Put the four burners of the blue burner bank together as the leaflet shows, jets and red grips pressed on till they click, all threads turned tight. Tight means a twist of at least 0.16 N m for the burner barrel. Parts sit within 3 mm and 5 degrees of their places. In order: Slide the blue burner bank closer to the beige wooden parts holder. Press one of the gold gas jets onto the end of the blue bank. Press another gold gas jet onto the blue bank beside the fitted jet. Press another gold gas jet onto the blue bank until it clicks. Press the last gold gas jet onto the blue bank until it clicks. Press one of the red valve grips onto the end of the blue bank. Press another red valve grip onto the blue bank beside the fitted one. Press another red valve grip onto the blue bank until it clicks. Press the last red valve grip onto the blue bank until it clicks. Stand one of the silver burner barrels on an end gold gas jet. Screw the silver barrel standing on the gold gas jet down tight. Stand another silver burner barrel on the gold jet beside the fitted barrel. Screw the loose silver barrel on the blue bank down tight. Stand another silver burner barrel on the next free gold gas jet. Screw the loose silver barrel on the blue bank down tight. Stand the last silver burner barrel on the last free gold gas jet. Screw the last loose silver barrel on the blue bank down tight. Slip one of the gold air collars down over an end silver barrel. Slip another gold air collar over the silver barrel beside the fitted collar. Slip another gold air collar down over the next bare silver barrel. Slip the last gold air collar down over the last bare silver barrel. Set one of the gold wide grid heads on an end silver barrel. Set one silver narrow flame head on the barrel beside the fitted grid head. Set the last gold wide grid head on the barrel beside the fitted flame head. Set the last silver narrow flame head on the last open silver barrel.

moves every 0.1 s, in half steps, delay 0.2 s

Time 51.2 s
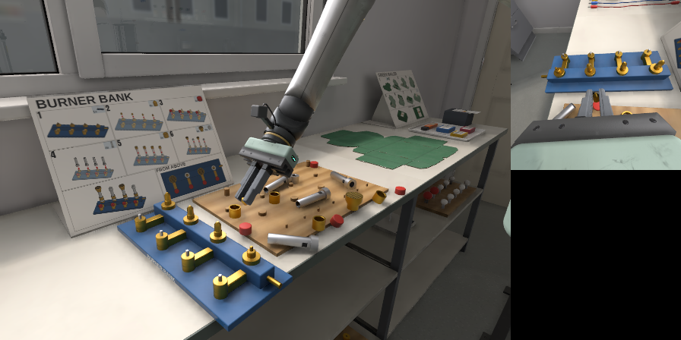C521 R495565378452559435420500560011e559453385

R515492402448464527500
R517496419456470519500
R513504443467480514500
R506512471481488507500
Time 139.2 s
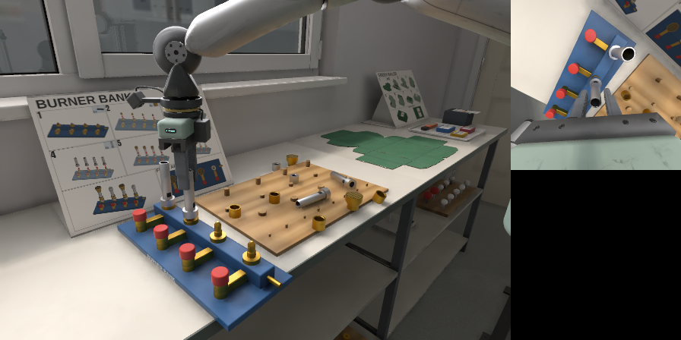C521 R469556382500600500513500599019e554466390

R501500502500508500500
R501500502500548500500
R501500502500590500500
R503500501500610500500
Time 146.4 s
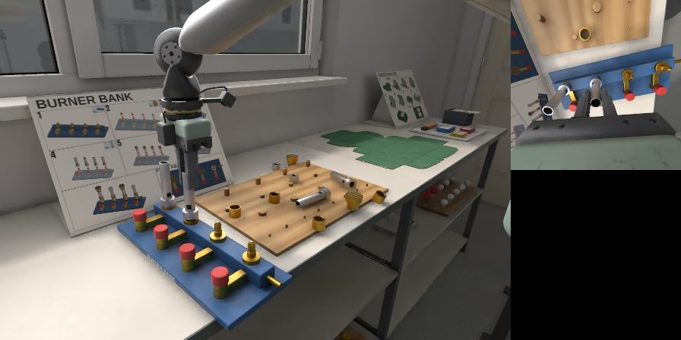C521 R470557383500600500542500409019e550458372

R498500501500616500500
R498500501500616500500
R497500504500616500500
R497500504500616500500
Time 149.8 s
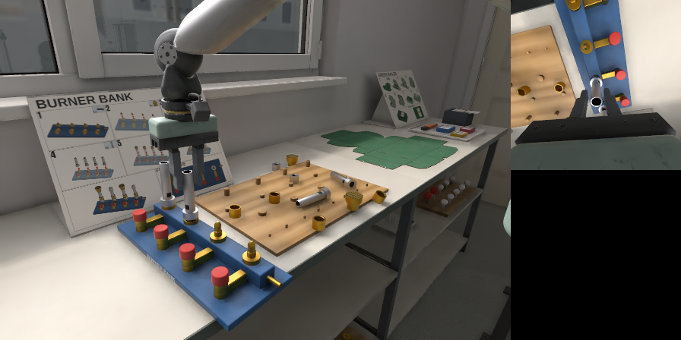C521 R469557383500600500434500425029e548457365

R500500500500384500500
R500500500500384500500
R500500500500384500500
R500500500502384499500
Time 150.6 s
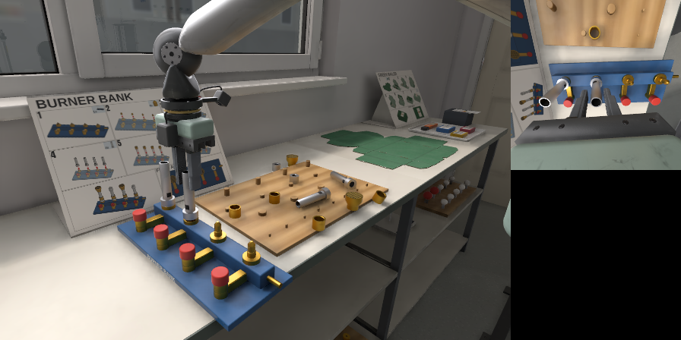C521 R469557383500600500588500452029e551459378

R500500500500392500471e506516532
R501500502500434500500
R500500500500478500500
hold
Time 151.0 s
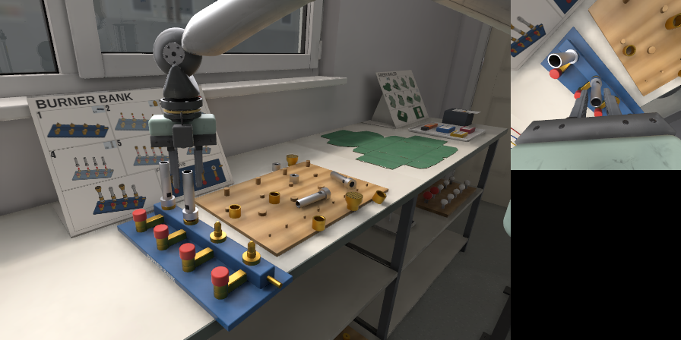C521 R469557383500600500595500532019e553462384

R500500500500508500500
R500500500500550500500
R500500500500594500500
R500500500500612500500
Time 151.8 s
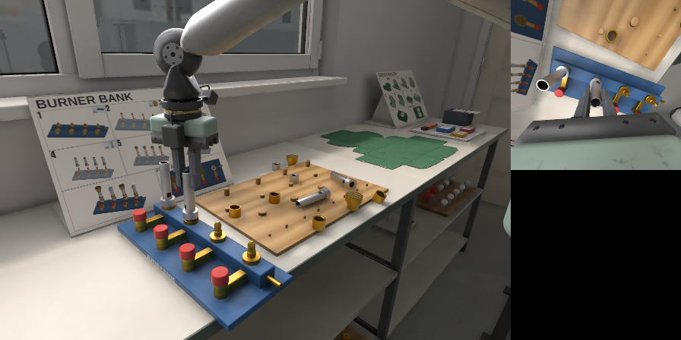C521 R470557383500600500585500447019e551459376

R498500501500614500500
R498500501500614500500
R498500501500616500500e494496478
R498500501500616500500
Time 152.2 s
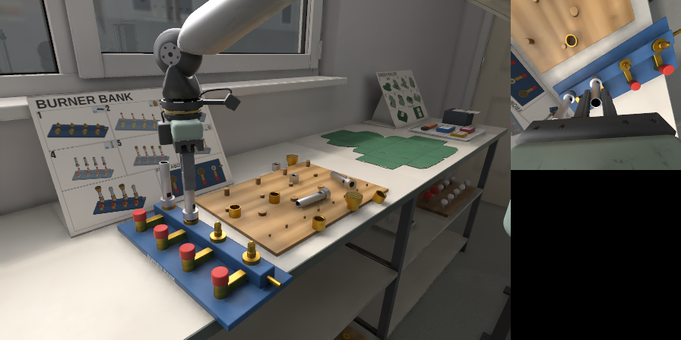C521 R470557382500600500512500401019e549457369

R499500503500614500500
R499500503500614500500
R499500503500616500500
R499500503500616500500
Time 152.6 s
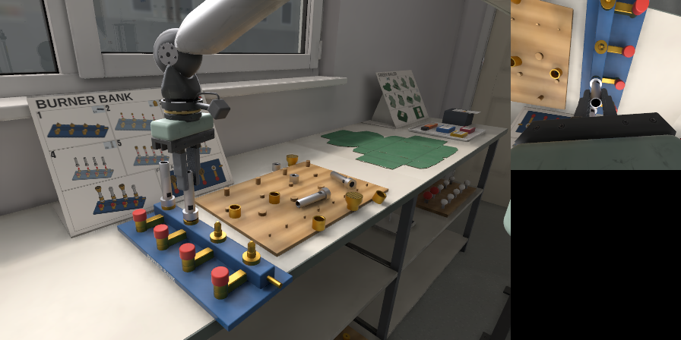C521 R470557382500600500431500428019e548457363

R500500504500614500500
R500500504500614500500
R500500504502616499500
R500500504502616499500
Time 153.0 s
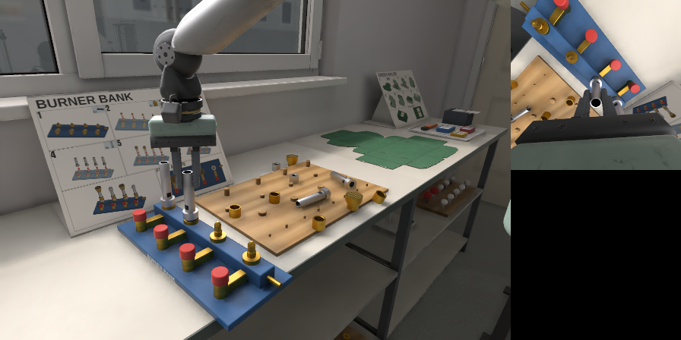C521 R469557382500600499400500508019e546457356

R502500504502616499500
R502500504502614499500
R502500504500614500500
R502500504500616500500
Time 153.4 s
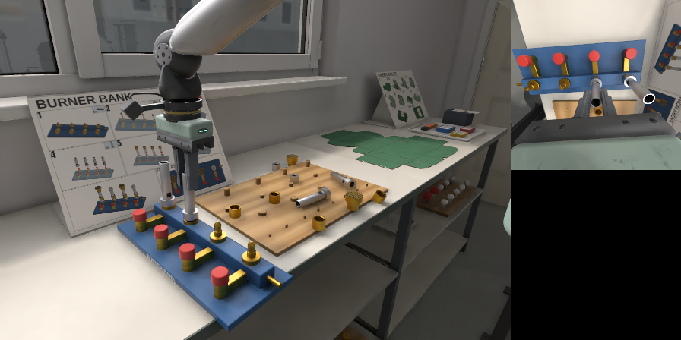C521 R469557382500600500444500583019e544459350

R502500504500608500500
R504500503499566498500
hold
R503500501
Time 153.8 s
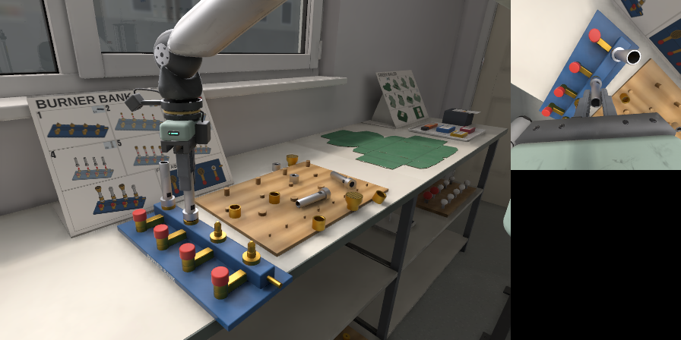C521 R469557382499600500521500598019e543461344

hold
R503500501500492500510
R503500501500450500500e503492521
R500500500499404498500
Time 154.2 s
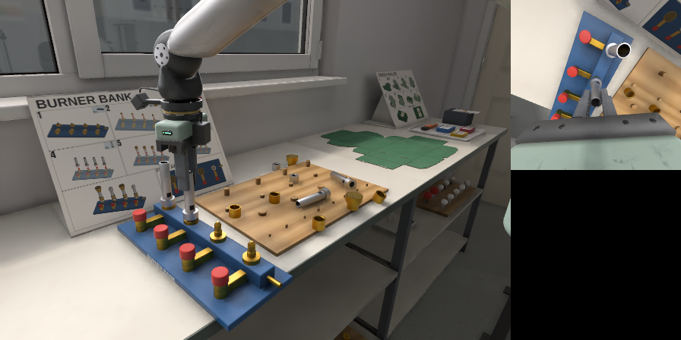C521 R469557382499600500524500597022e543461344

R501500502499386498500
R502502499500384500500
R500500500500384500500
R499500498500384500500
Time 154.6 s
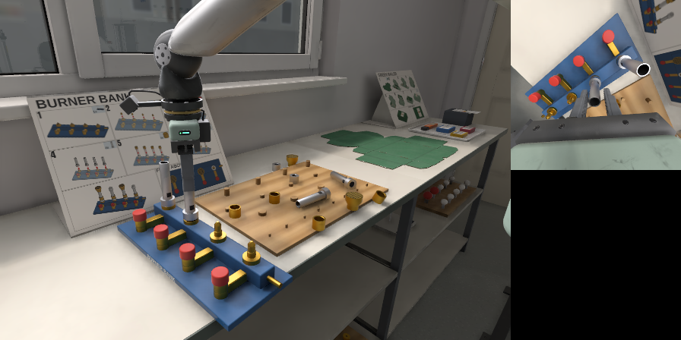C521 R470557383500600500455500589029e544459351

R499500498500384500500
R500500500500384500500
R501500502500384500500
R500500500500384500500
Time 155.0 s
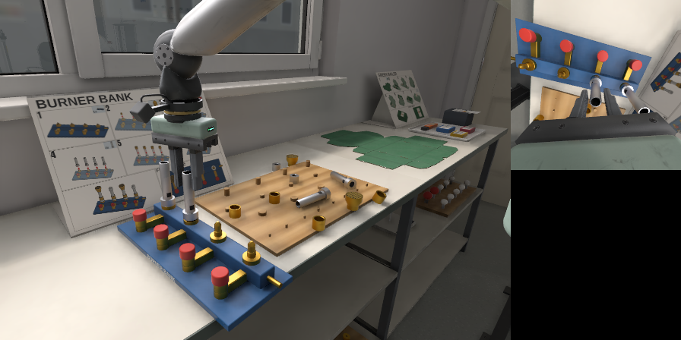C521 R469557383500600500402500521029e546458357

R500500500500384500500
R500500500500384500500
R500500500500384500500e509500538
R500500500500384500500
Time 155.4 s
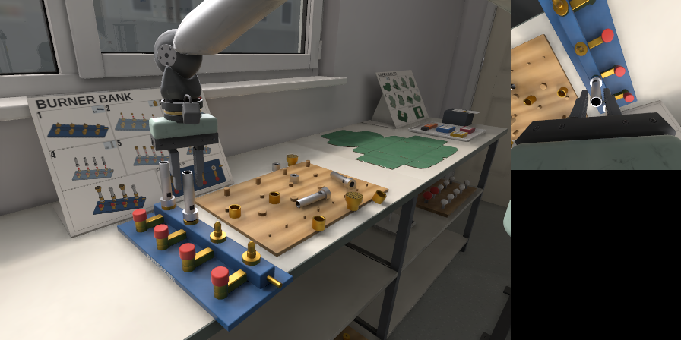C521 R470557383500600500423500437029e548457364

R500500500500384500500
R500500500500384500500
R500500500500384500500
R500500500500384500500
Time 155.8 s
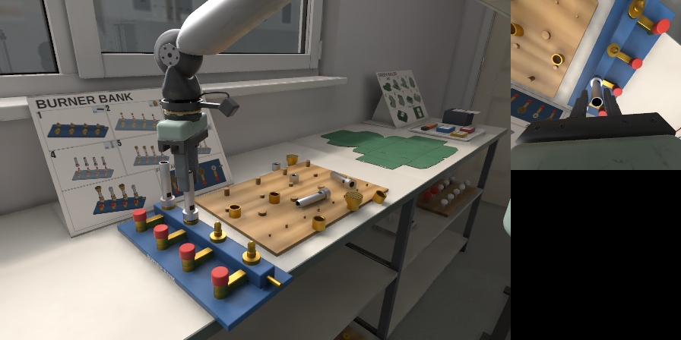C521 R469557383500600500502500400029e549457371

R502500499502384499500
R500500500502384499500
R500502500500384500500
R500502500500384500500
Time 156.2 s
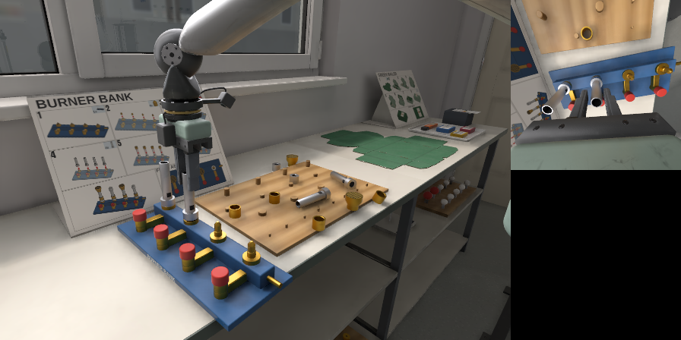C521 R470557383500600500579500439029e551459377

R500500500500384500500e507516534
R500500500500392500471
R501500502500434500500
hold
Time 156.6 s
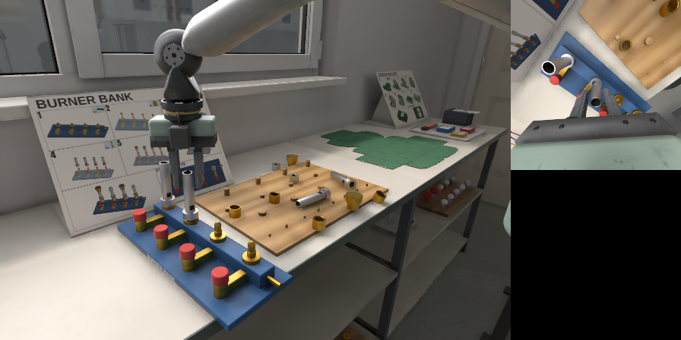C521 R469557383500600500597500523029e552462384

R502500499500498500500
R502500499500508500500
R502500499500550500500
R502500499500596500500
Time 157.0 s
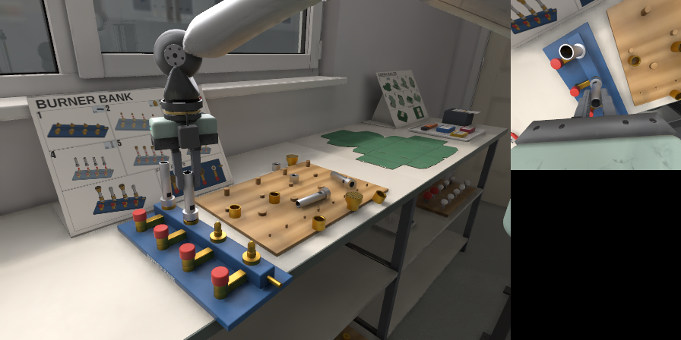C521 R469557383500600500591500541019e553462384

R502500499500616500500
R500500500500618500500
R499500498500616500500
R499500498500616500500
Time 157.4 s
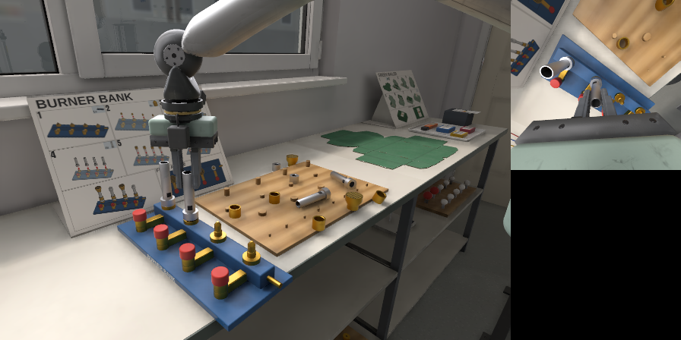C521 R470557383500600500596500471019e551460378

R497500499500616500500
R498500501500616500500
R498500501500616500500e495496476
R496500502500616500500
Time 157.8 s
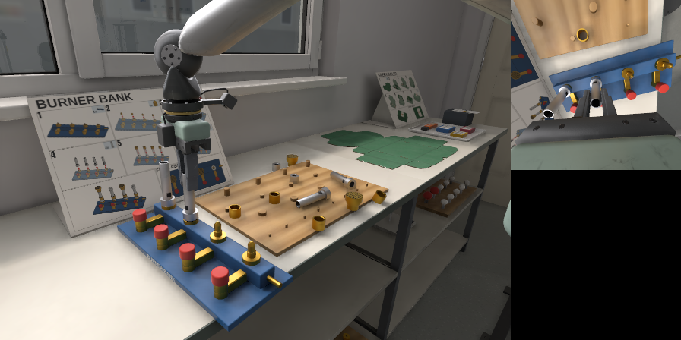C521 R470557383500600500538500407019e549458372

R496500502500618500500
R496500502500618500500
R497500504500616500500
R497500504500616500500
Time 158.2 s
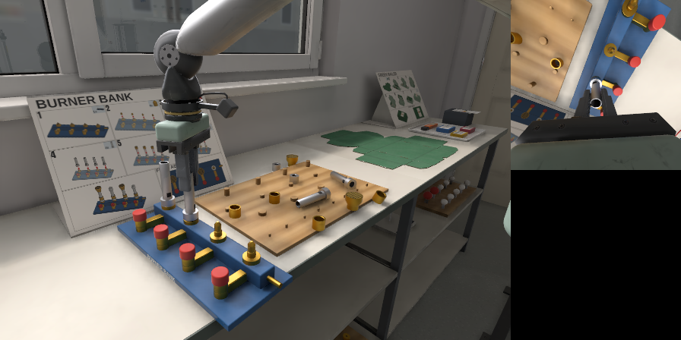C521 R470558382500600500451500413019e548457365

R498500505500618500500
R498500505502618499500
R498500505502616499500
R500500504502616499500
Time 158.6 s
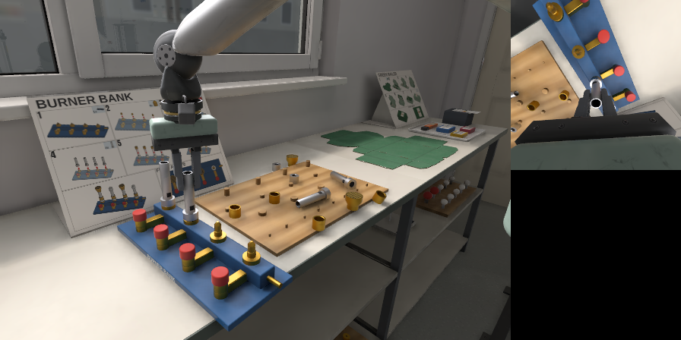C521 R470558382500600499401500484019e546458358

R501500506502616499500e495504476
R503500505502618499500
R503500505502618499500
R503500505502608499500
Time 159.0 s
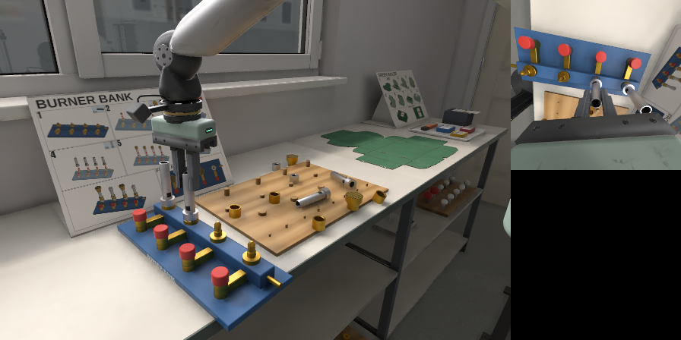C521 R469558382500600499426500567019e545459352

R504500503500566500500
R504500503500524500500
hold
hold
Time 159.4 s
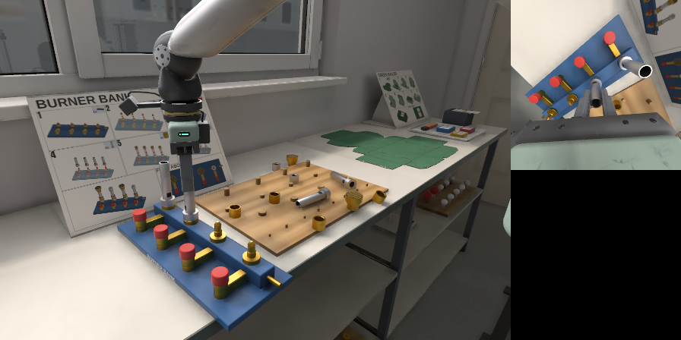C521 R469558382499600500480500598019e544460348

R500500500500500500500
hold
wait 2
R503500501500450500510
R504500503502404499500
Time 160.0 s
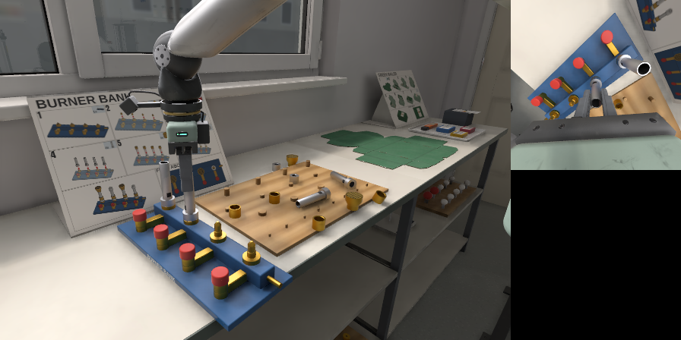C521 R469558382499600500481500598019e544460348

R502498504500392500500
R500498500500390500500
R500500500500390500500
R500502500500390500500
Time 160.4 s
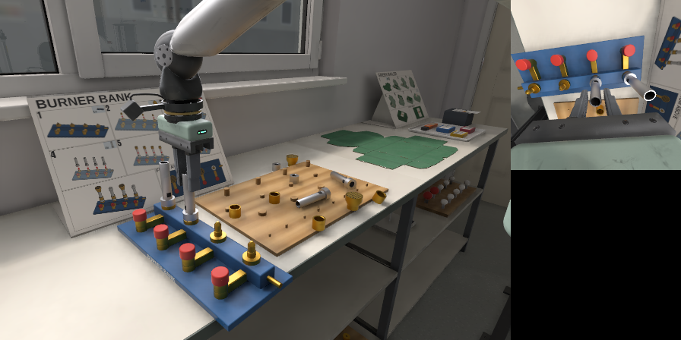C521 R469557383500600500417500556029e545458353

R500500500500390500500
R500498500500392500500
R500500500500392500500
R500500500500390500500
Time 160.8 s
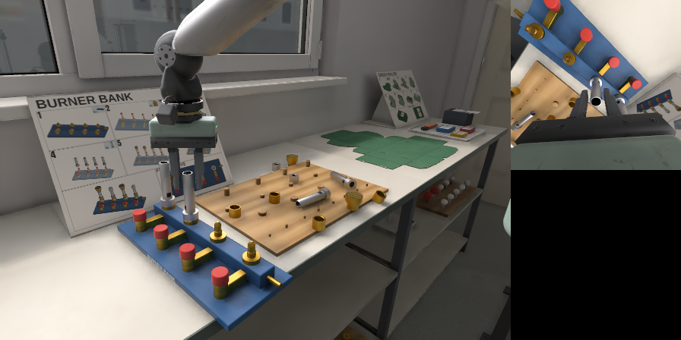C521 R470558383500600500403500475029e547457360

R500500500500390500500
R500500500500392500500
R500500500500392500500
R500500500502390499500e507506534
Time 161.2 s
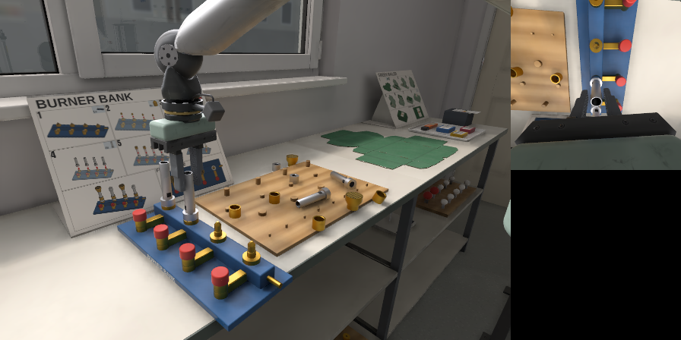C521 R470558383500600500454500411029e548457366

R500500500502390499500
R500500500500392500500
R500500500500390500500
R500502500500390500500
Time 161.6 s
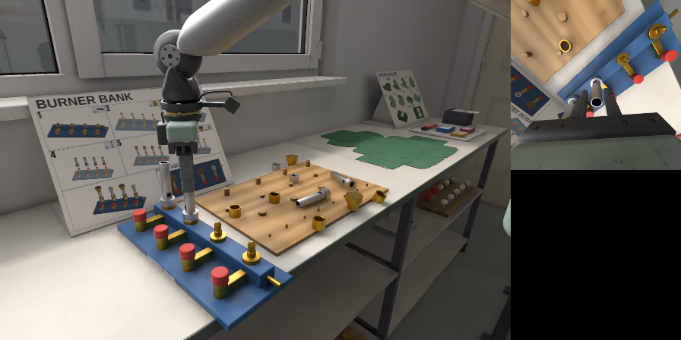C521 R469557383500600500536500407029e550458373

R500502500499392498500
R500500500500392500500
R500500500500390500500
R502500499500398500471
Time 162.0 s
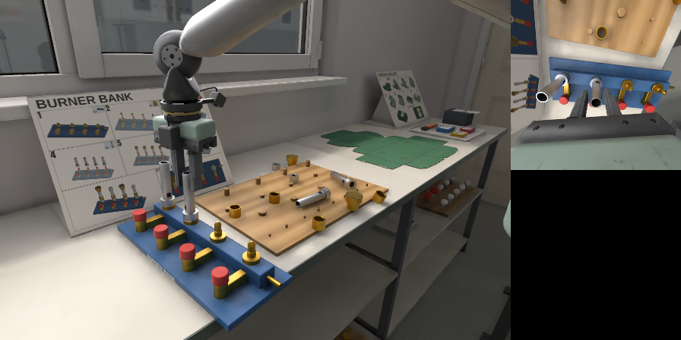C521 R469558383500600500594500465029e551460379

R500500500500438500500
R500500500500480500500
hold
R500500500500508500500
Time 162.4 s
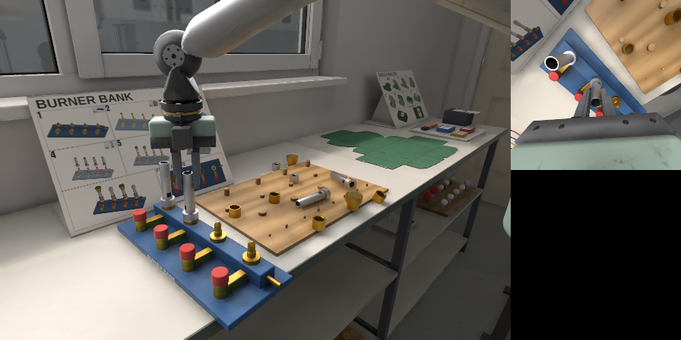C521 R469558383500600500599500513019e552461382

R500500500500548500500
R500500500500590500500
R500500500500608500500
R500500500500610500500e494490478
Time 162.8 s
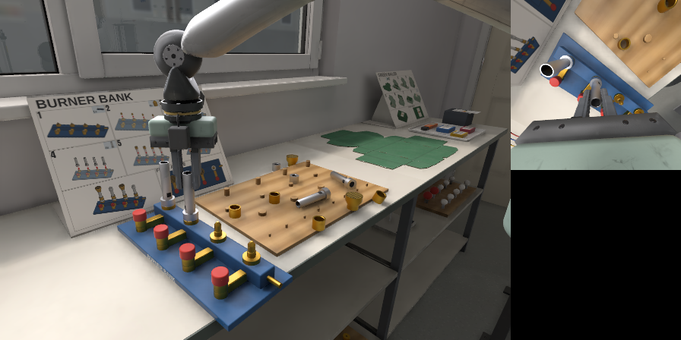C521 R470558383500600500597500478019e551460379

R500500500500610500500
R498500501500612500500
R498500501500612500500
R498500501500610500500
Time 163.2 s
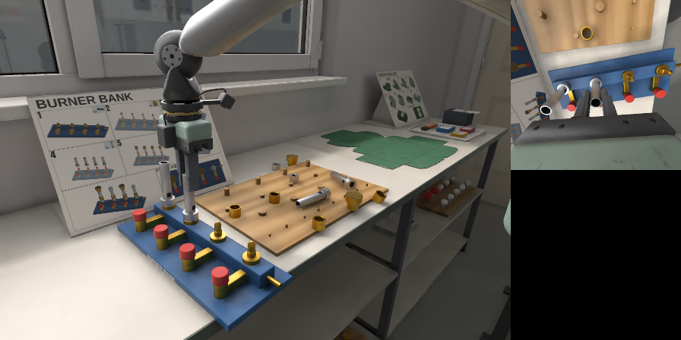C521 R470558383500600500547500412019e550458374

R498500501500610500500
R498500501500610500500
R499500503500612500500
R499500503500612500500
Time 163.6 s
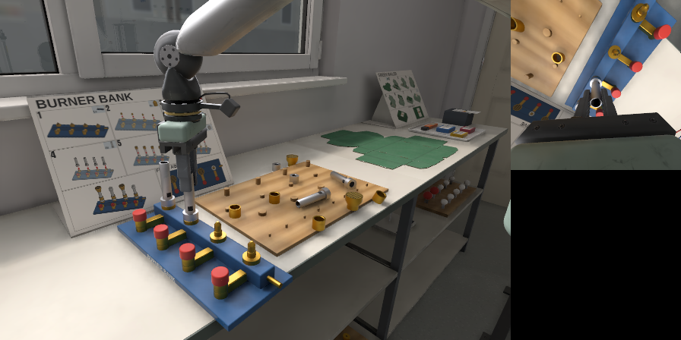C521 R470558382500600500465500406019e548457367

R499500503500610500500
R499500503500612500500e494502478
R499500503500612500500
R500500504500610500500
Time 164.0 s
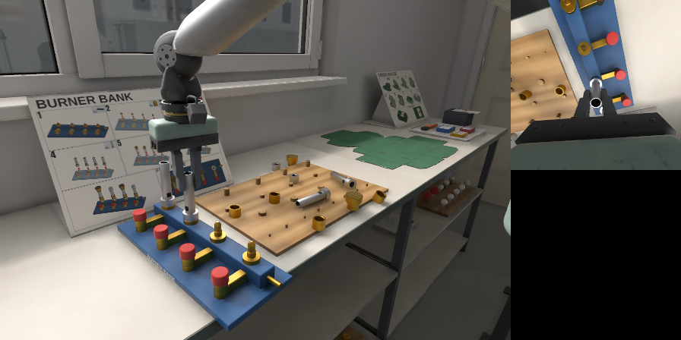C521 R470558382500600500406500466019e547457361

R500500504500610500500
R500500504500612500500
R502500504500612500500
R502500504502612499500
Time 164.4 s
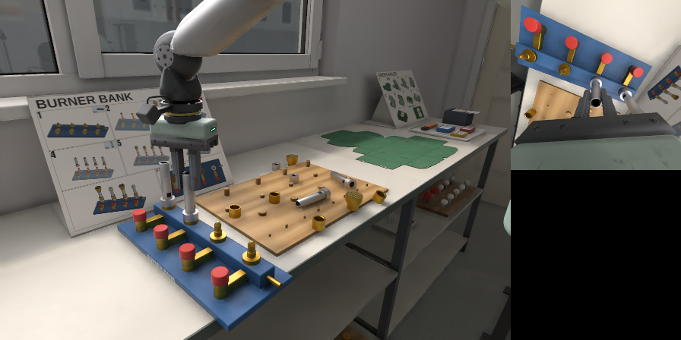C521 R469558382500600499412500548019e545458354

R502500504502612499500
R499500503500612500500
R498500501500614500500
R501500502500606500500
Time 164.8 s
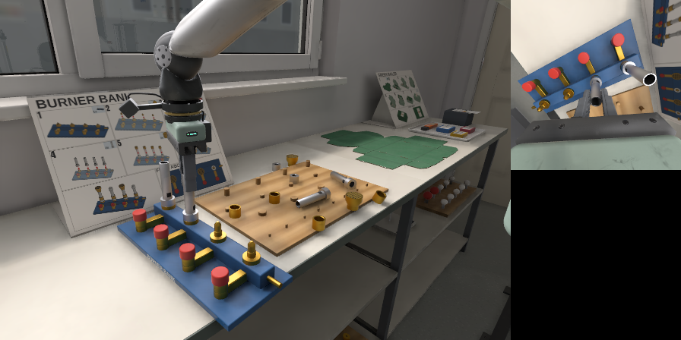C521 R469558382500600500478500598020e544460348

R501500502500566500500
R501500502500524500500
hold
hold
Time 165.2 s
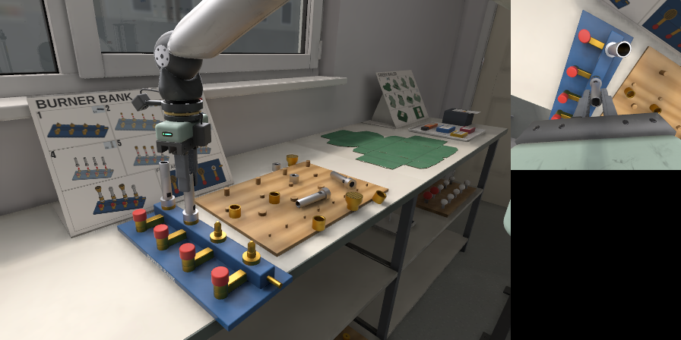C521 R469558382500600500528500596019e543462344

R501500502500462500510
R501500502500422500500
R501500502500408500500
R499500498500406500500
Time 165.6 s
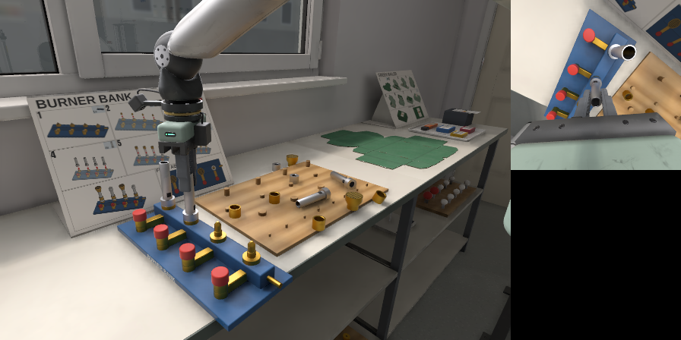C521 R470558383500600500500500600029e543461346

R500500500500408500500
R500500500500408500500
R500500500500406500500e507492530
R500500500500414500471
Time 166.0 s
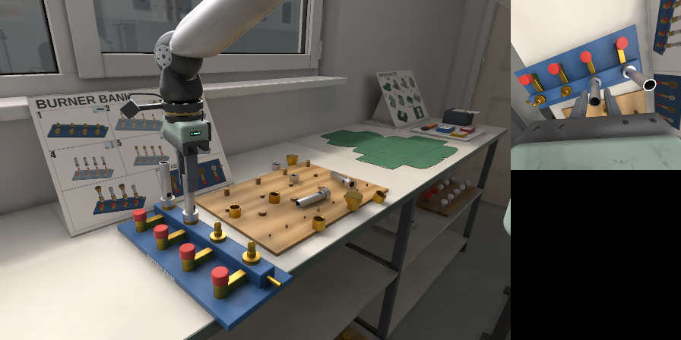C521 R469558383500600500434500575029e544459351

R500500500500448500500
R499500498500482500500
hold
R499500498500506500500
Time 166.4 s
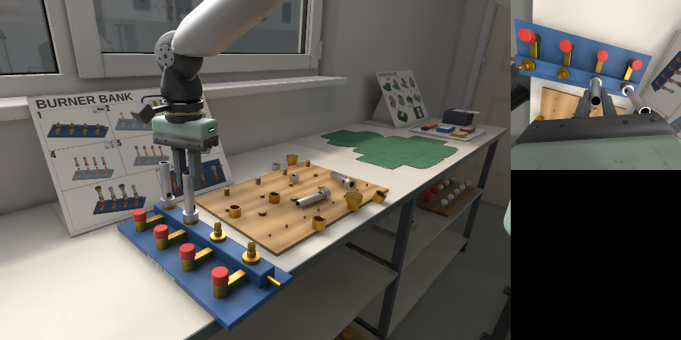C521 R470558383500600500409500542019e545458355

R499500498500538500500
R499500498500576500500
R497500499500590500500
R498500501500594500500
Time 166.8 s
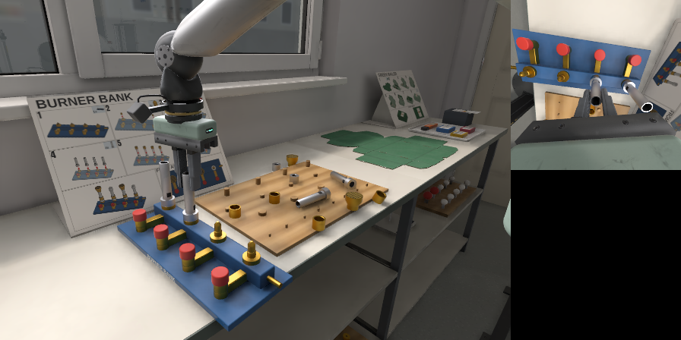C521 R470558383500600500424500565020e545458353

R499500503500594500500
R501500502500594500500
R501500502500592500500
R501500502500586500500
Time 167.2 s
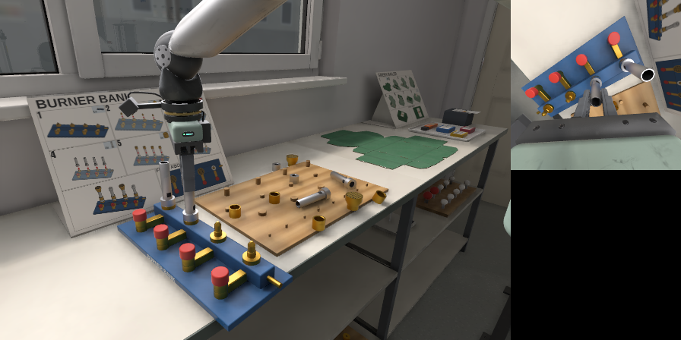C521 R469558382500600500484500599020e544460347

R499500503500556500500
hold
hold
R501500502
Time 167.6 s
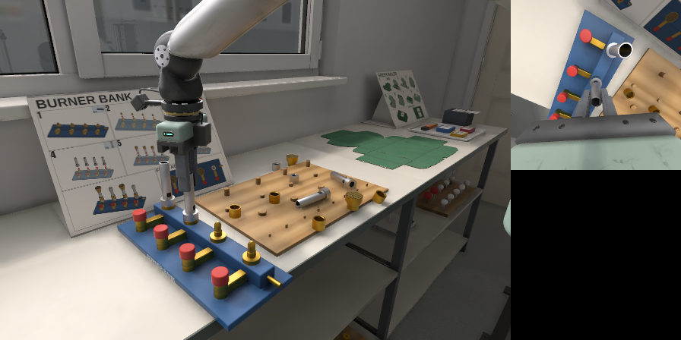C521 R469558382500600500524500597019e543462344

R501500502500502500513
hold
hold
hold
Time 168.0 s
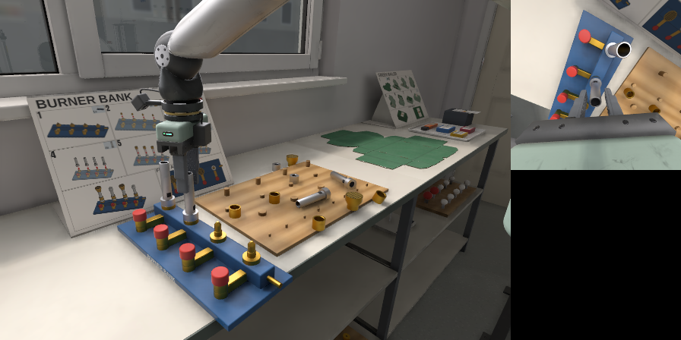C521 R470558383500600500525500597032e543462344

R500498500
R500484500
R502466499
R511440504499496498500
R524424513499490494500
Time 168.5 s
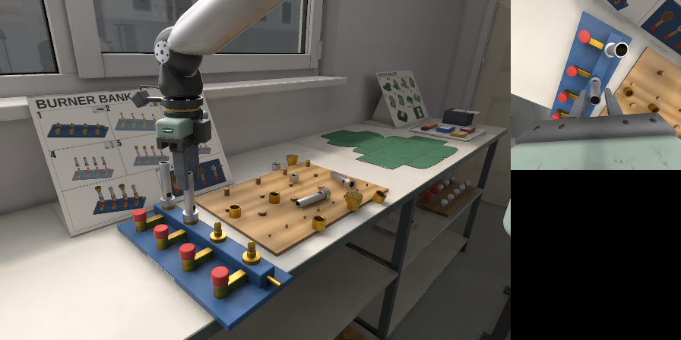C521 R470554383499600500525500597032e544460344

R559438532498478486500
R591466547497466479497
R606486556498462477500
R609496557500460476500e527464520
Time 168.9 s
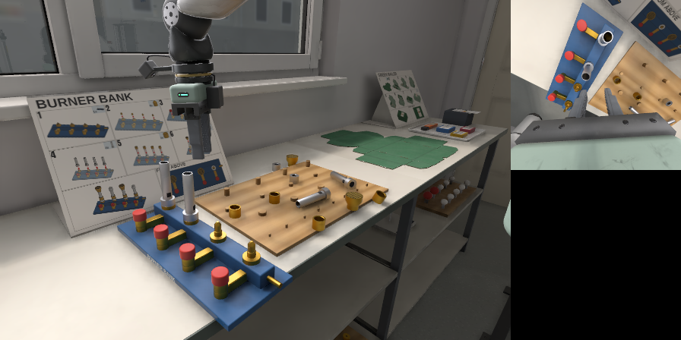C521 R482541389509600499509500600029e549450347

R609504557502460477500e524470517
R610512559504460476500e520476510
R607520558506460475500
R603526559507462477500
